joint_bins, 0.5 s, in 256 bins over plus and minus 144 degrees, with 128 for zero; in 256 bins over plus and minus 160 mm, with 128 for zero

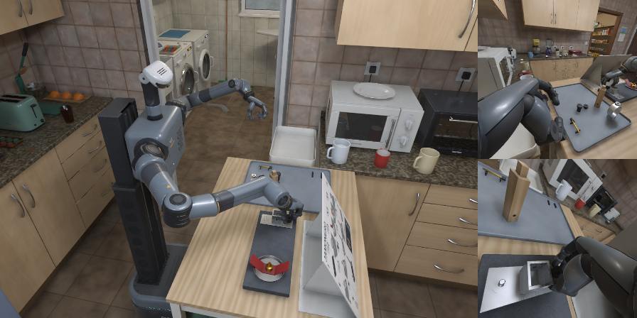R joints 60 70 -62 100 90 -48 -6, 636 -203 56, -1 0 -100, 69 72 0, 24, tips 16 26 124, 25 66 125, 6 67 125, -13 40 67. L joints -17 69 38 124 112 -65 20, 463 325 222, -1 -66 -75, -98 17 -13, 12, tips 17 -26 108, 26 -66 109, 6 -44 74, -13 -40 66. Torso joints 658. Base. Camera 551 -1178 1005, -10 82 -56, 99 12 0

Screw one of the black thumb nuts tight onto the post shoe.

133 112 135 99 149 96 68 56 128 133 128 127 125 128 128 130 128 128 128 128 128 128 128 128 128 128 128 33 128 128 128 128 128 128 128 128 128 128 128 128 128 128 128 128
